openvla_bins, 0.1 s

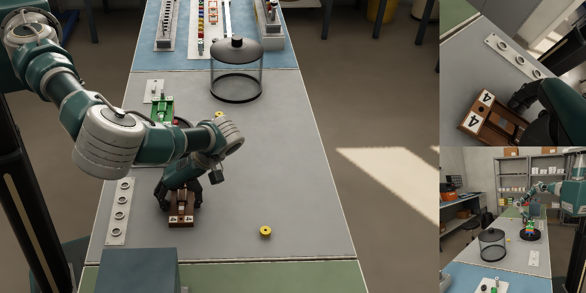R -94 139 1103, 1 77 64, -100 2 -2, 59, tips 15 9 125, 23 84 126, 6 81 125, -10 41 66, -21 39 60. Base. Camera 832, 0 -76 -65

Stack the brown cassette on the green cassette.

128 128 128 128 128 128 152 128 127 128 128 128 128 129 130 128 128 128 128 128 128 128 128 128 128
